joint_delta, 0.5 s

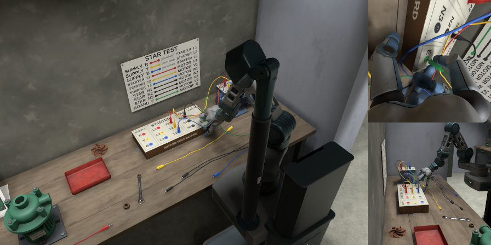R joints 59 -79 32 137 17 -34 49, 594 -66 843, 75 2 -66, 60 -44 67, 53, tips 0 -96 156, 25 0 161, 0 -23 98, 4 0 143. Torso joints 570. Base. Camera -532 624 2006, 67 -32 -67, -49 -87 -7

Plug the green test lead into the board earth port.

R475415535481660575727501t500500500i481502492m500499500r507501495 B500500500
